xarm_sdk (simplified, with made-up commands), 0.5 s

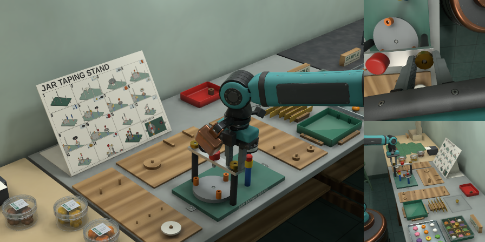R 468 88 137, 0 0 -100, -100 5 0, 29. Base. Camera -201 1247 997, 52 -71 -48, -81 -59 0
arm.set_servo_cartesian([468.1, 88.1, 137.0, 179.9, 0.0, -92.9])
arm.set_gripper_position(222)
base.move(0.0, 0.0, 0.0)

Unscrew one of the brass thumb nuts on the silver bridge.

arm.set_servo_cartesian([468.3, 88.7, 137.1, 179.9, 0.1, -18.5])
arm.set_gripper_position(0)
base.move(0.0, 0.1, 0.0)
